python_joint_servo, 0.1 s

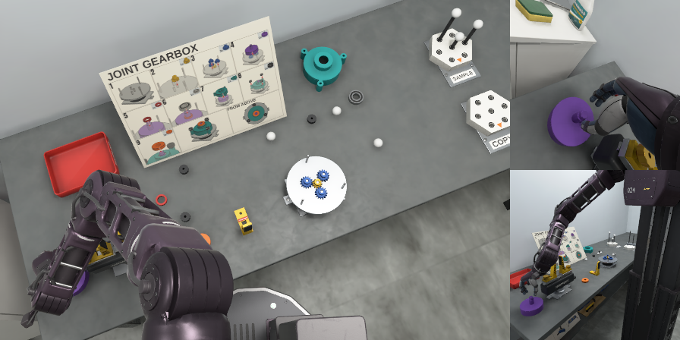R joints 39 40 -85 81 14 -72 119, 453 -261 85, 0 0 -100, 61 -79 0, 36, tips 13 15 104, 20 64 106, 5 64 105, -9 34 55, -18 32 50. Torso joints 925. Base. Camera -14 -112 1207, -1 -32 -95, -100 5 0
arm.servo_j([0.673, 0.696, -1.479, 1.409, 0.239, -1.253, 2.082])
arm.gripper.move(0.036)
arm.move_thumb(0.013, 0.015, 0.104)
arm.move_index(0.020, 0.064, 0.106)
arm.move_middle(0.005, 0.064, 0.105)
arm.move_ring(-0.009, 0.034, 0.055)
arm.move_little(-0.018, 0.032, 0.050)
torso.move(0.925)
base.move(0.000, 0.000, 0.000)

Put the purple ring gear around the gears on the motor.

arm.servo_j([0.668, 0.688, -1.481, 1.394, 0.234, -1.245, 2.084])
